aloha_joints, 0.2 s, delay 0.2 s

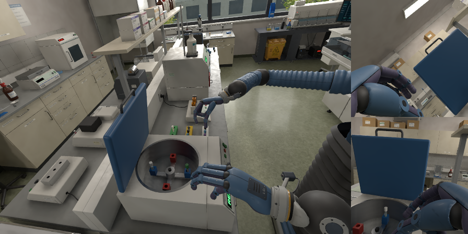R joints 84 29 -71 98 38 -56 95, 866 66 1253, 35 63 -69, 93 -19 30, 18, tips 16 17 145, 15 64 142, 6 36 78, -9 32 70. L joints 80 71 -61 103 53 -28 36, 835 451 1348, 74 -20 -64, -62 17 -77, 57, tips 15 -6 144, 23 -77 142, 6 -77 142, -10 -78 138. Torso joints 427. Camera 828 700 1769, 20 -78 -59, -98 -16 -12
[1.403, 1.236, -1.061, 1.806, 0.921, -0.493, 0.622, 0.49, 0.015, -0.006, 0.144, 0.023, -0.077, 0.142, 0.006, -0.077, 0.142, -0.010, -0.078, 0.138, 1.472, 0.511, -1.235, 1.706, 0.662, -0.986, 1.665, 0.15, 0.016, 0.017, 0.145, 0.015, 0.064, 0.142, 0.006, 0.036, 0.078, -0.009, 0.032, 0.070, 0.427]

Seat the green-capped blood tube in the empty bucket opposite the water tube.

[1.403, 1.235, -1.061, 1.804, 0.922, -0.492, 0.620, 0.48, 0.015, -0.006, 0.143, 0.023, -0.077, 0.142, 0.006, -0.077, 0.142, -0.010, -0.078, 0.138, 1.494, 0.547, -1.213, 1.795, 0.618, -1.175, 1.765, 0.14, 0.015, 0.018, 0.145, 0.015, 0.064, 0.142, 0.006, 0.035, 0.080, -0.009, 0.032, 0.070, 0.427]
